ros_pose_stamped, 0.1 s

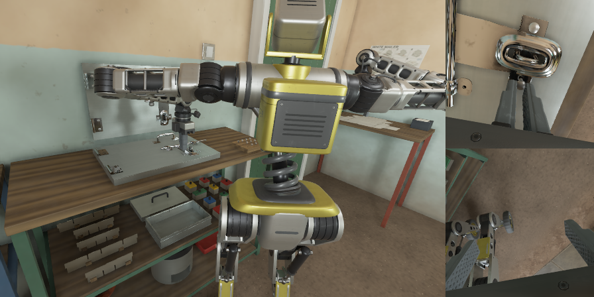R 292 -362 255, 0 0 -100, 0 -100 0, 110. L 300 334 59, 0 0 -100, -78 -62 0, 10. Base. Camera -603 198 415, 93 -4 -36, -2 -100 6
right_pose: {position: {x: 0.2922, y: -0.3618, z: 0.2545}, orientation: {x: 1.000, y: 0.001, z: 0.000, w: 0.000}}
right_gripper: {position: 0.1100}
left_pose: {position: {x: 0.3005, y: 0.3340, z: 0.0594}, orientation: {x: 0.901, y: -0.435, z: 0.002, w: 0.002}}
left_gripper: {position: 0.0099}
base: {forward: 0.0000, left: 0.0000, turn_left: 0.000}

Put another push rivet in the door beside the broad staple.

left_pose: {position: {x: 0.3005, y: 0.3340, z: 0.0424}, orientation: {x: 0.901, y: -0.434, z: 0.002, w: 0.002}}
left_gripper: {position: 0.0000}
